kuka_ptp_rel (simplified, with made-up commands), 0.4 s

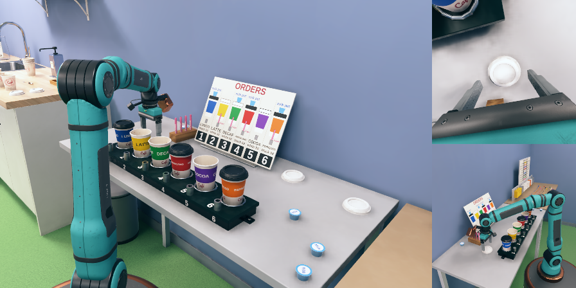R joints -61 2 104 0 74 38, 353 534 49, 0 0 -100, -39 92 0, 98. Base. Camera 60 -871 572, 37 85 -37, 92 -39 2

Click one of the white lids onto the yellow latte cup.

PTP_REL {A1 0.03, A2 0.31, A3 1.00, A4 0.00, A5 -1.29, A6 -0.03}
